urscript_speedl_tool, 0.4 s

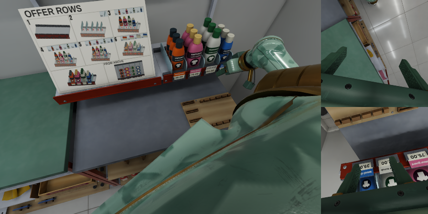R 288 442 476, -14 85 51, -96 0 -27, 60. L -474 106 -103, -1 100 0, -40 0 -92, 110. Base. Head -41 56. Camera 1456, 0 83 55, 100 0 0

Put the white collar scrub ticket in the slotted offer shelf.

speedl(in_tool([0.092, -0.083, -0.044, 0.01, -0.01, 0.02]), a=5) # right
rq_move(93) # right
speedl(in_tool([0.000, 0.000, 0.000, 0.00, 0.00, 0.00]), a=5) # left
rq_move(0) # left
set_base([0.000, 0.000, 0.000])
set_head([0.00, 0.00])
